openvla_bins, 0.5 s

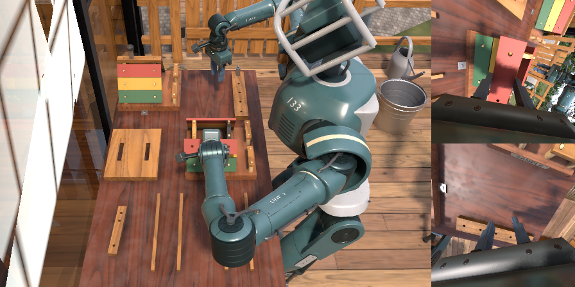R 7 -258 1617, -2 69 72, -52 -63 58, 38. L -15 10 1299, -3 -8 100, 1 -100 -8, 45. Base. Camera 1098, 2 -69 -72

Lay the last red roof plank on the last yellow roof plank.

128 128 128 128 128 128 87 131 108 151 156 128 127 81 128 128 128
